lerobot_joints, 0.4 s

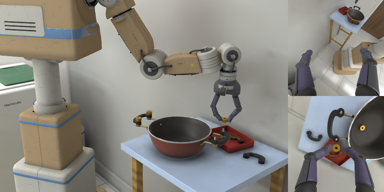R joints 7 24 90 83 -24 -108 -151, 76 -686 948, 0 0 -100, 11 99 0, 17, tips 0 -17 145, 0 17 146. L joints 54 36 -41 101 -83 9 152, 360 97 1129, -9 -74 -66, -98 -5 19, 126, tips 0 75 146, 0 -74 147. Torso joints 672. Base. Camera -1151 -808 1459, 89 31 -33, 33 -94 -1
{"right_j1.pos": 7.3, "right_j2.pos": 23.9, "right_j3.pos": 90.3, "right_j4.pos": 82.8, "right_j5.pos": -23.7, "right_j6.pos": -108.0, "right_j7.pos": -151.2, "right_grip.pos": 14, "right_thumb_x.pos": 0.0, "right_thumb_y.pos": -16.5, "right_thumb_z.pos": 145.4, "right_index_x.pos": 0.0, "right_index_y.pos": 17.2, "right_index_z.pos": 146.0, "left_j1.pos": 54.1, "left_j2.pos": 35.5, "left_j3.pos": -41.5, "left_j4.pos": 100.9, "left_j5.pos": -83.5, "left_j6.pos": 9.2, "left_j7.pos": 151.9, "left_grip.pos": 100, "left_thumb_x.pos": 0.0, "left_thumb_y.pos": 74.6, "left_thumb_z.pos": 146.0, "left_index_x.pos": 0.0, "left_index_y.pos": -74.1, "left_index_z.pos": 146.5, "t1.pos": 672.1, "forward.pos": 0.0, "left.pos": 0.0, "turn_left.pos": 0.0}

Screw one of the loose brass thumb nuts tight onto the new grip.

{"right_j1.pos": 6.0, "right_j2.pos": 23.5, "right_j3.pos": 91.4, "right_j4.pos": 81.0, "right_j5.pos": -24.0, "right_j6.pos": -105.5, "right_j7.pos": -151.7, "right_grip.pos": 2, "right_thumb_x.pos": 0.0, "right_thumb_y.pos": -0.6, "right_thumb_z.pos": 138.3, "right_index_x.pos": 0.0, "right_index_y.pos": -7.3, "right_index_z.pos": 135.3, "left_j1.pos": 54.1, "left_j2.pos": 35.5, "left_j3.pos": -41.5, "left_j4.pos": 100.9, "left_j5.pos": -83.5, "left_j6.pos": 9.2, "left_j7.pos": 151.9, "left_grip.pos": 100, "left_thumb_x.pos": 0.0, "left_thumb_y.pos": 74.6, "left_thumb_z.pos": 146.0, "left_index_x.pos": 0.0, "left_index_y.pos": -74.1, "left_index_z.pos": 146.5, "t1.pos": 672.1, "forward.pos": 0.3, "left.pos": 0.1, "turn_left.pos": 0.0}
